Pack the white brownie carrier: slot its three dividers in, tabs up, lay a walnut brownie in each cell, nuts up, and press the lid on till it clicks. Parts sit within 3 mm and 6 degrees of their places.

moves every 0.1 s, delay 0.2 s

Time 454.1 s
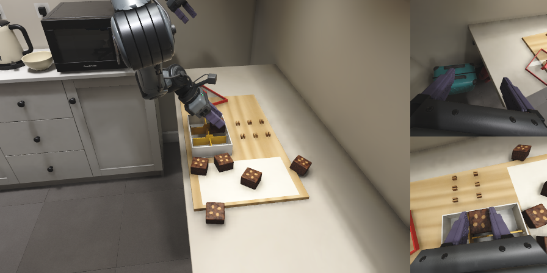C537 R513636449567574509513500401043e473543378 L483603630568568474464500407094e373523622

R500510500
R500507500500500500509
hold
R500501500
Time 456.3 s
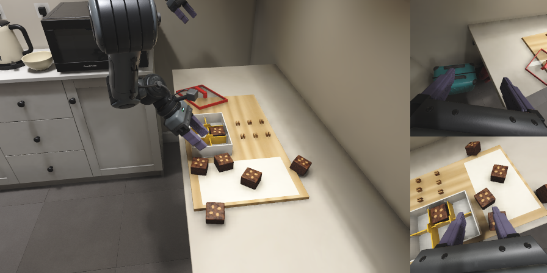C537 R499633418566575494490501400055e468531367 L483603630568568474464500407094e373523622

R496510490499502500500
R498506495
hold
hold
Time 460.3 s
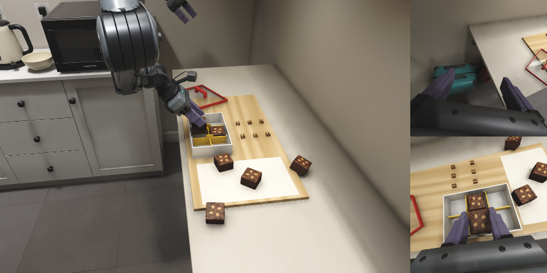C537 R498631446565576508512500401043e467543376 L483603630568568474464500407094e373522622

R500505500
R500510500
R500513500
R500514500
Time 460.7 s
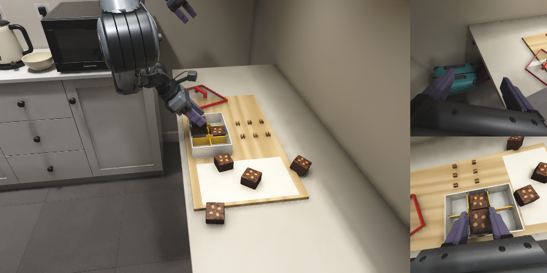C537 R498632447565576508512500401043e467544376 L483603630568568474464500407094e373522622

R500514500
R500513500
R500510500
R500507499500500500509
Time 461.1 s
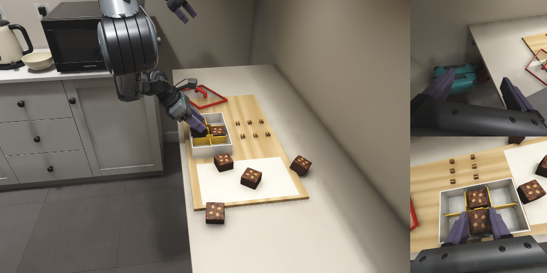C537 R498639447565576508512500401043e466547379 L483603630568568474464500407094e373522622

hold
hold
hold
R500500500
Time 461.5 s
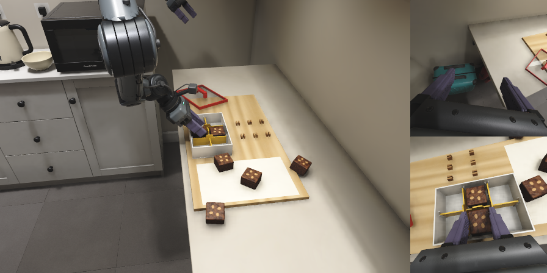C537 R498642447565576508512500401047e465547379 L483603630568568474464500407094e373522622

hold
hold
R500490500
R501480499500500500503
R505477489500498500500
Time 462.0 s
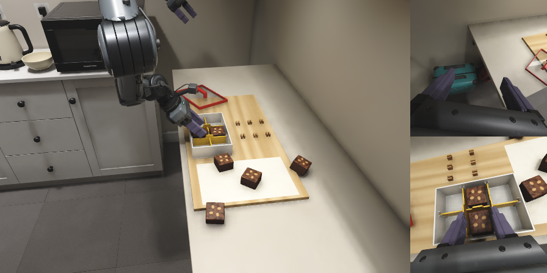C537 R498641447565576508512500401052e465547379 L483603630568568474464500407094e373522622

R511480478500496500500
R517489465500493500500
R521498458500491500500
R521502455500491500500
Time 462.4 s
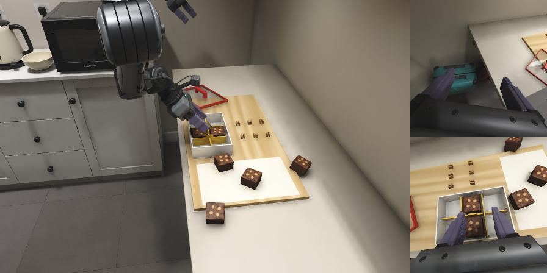C537 R502632438564576512518500402055e471534370 L483603630568568474464500407094e373523622

R520504458501492500500
R516508466501493500500
R513512473500495500500
R508513482500496500500
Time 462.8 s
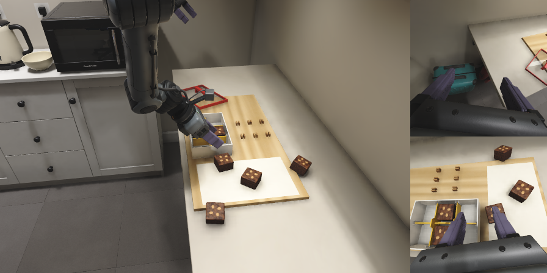C537 R510633421563575520529500404055e476521364 L483603630568568474464500407094e373523622

R505512490
R502507495
hold
R500500500
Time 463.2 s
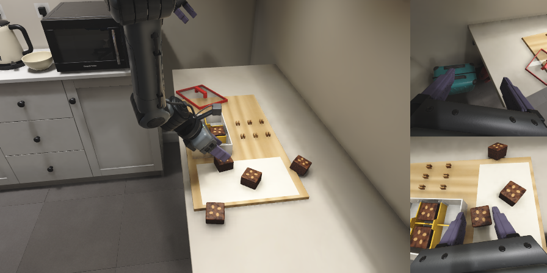C537 R513639414562575523534501406055e476519364 L483603630568568474464500407094e373522622

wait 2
R503504501
R505509502
R506511503
R505511502
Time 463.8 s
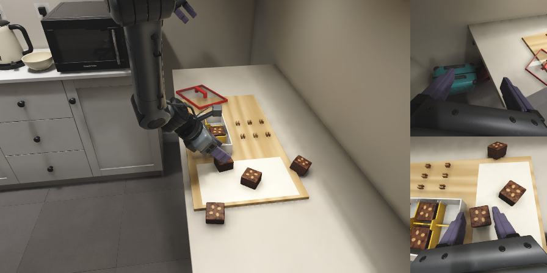C537 R514640414562575523534501406055e476520364 L483603630568568474464500407094e373522622

R504509501499499500500
R503505501
R502503501500500500500
hold
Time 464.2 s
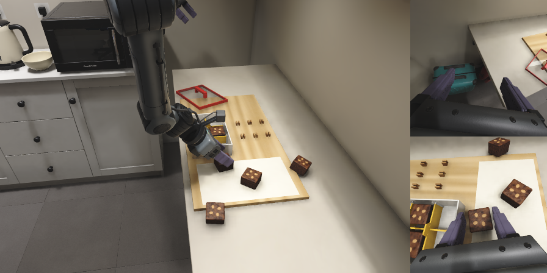C537 R516645415562575523535500406055e476524366 L483603630568568474464500407094e373522622

R500500500
R500499499500500500488
hold
hold
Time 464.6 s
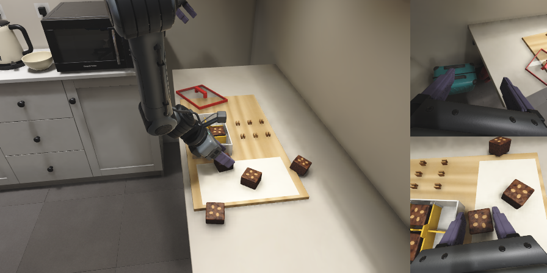C537 R517645415562575523534500406055e476524366 L483603630568568474464500407094e373522622

hold
hold
hold
hold
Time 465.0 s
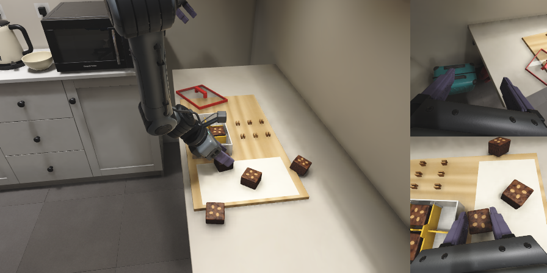C537 R517645415562575523534500406045e476524366 L483603630568568474464500407094e373522622

hold
R500495500
R500488500
R500479500
R500472502
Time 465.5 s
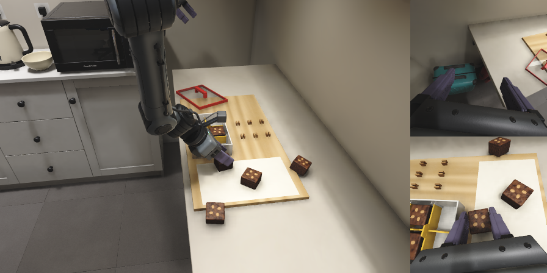C537 R517644415562575523535500406043e476523366 L483603630568568474464500407094e373523622

R499471512500502500500
R498474524500503500500
R496486538500505500500
R495498546500506500500e500529513
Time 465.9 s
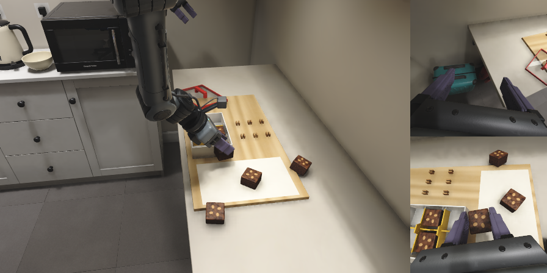C537 R516633417562576522533500406043e478515363 L483603630568568474464500407094e373522622

R494503551500506500500
R495502551500507499500
R494503549500507500500
R494503546500506500500
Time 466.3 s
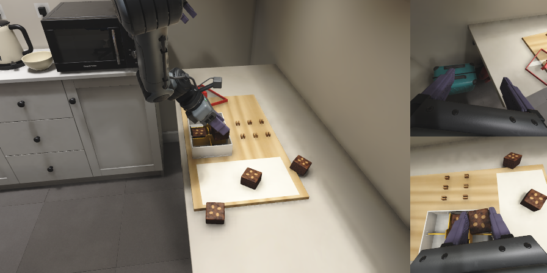C537 R515630436563576517525500403043e478525368 L483603630568568474464500407094e373522622

R496502540500505500500
R496502533500504500500
R497501524500503500500
R498501516501502500500
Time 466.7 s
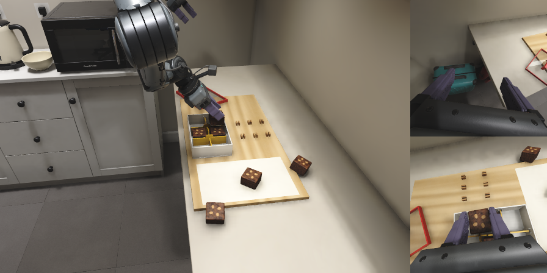C537 R512631456564576510516500401043e475544380 L483603630568568474464500407094e373522622

R499500507
hold
hold
R500500500
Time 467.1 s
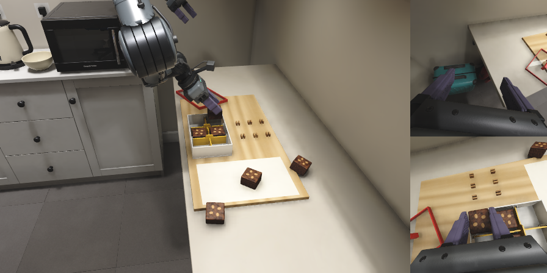C537 R511631464565576509513501401043e473550386 L483603630568568474464500407094e373522622

R500501500
R500505500
R500510500
R500512500
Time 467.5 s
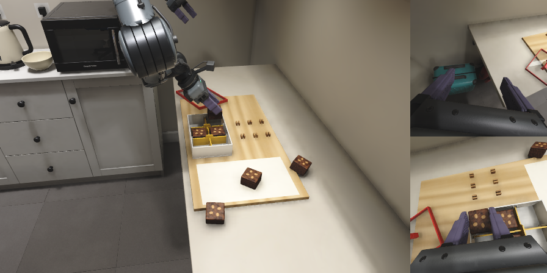C537 R511632464565576509513501401043e473550386 L483603630568568474464500407094e373522622

R500513500500501500500
R500510500
R500507500500500500509
hold
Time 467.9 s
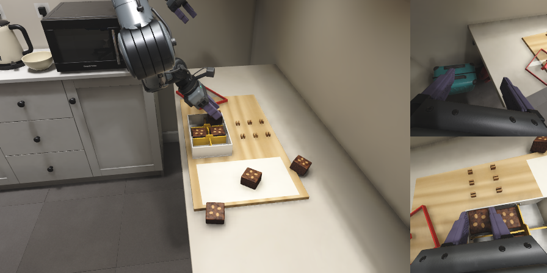C537 R511638464565576508512500401043e472552388 L483603630568568474464500407094e373522622

hold
R499500500
hold
hold
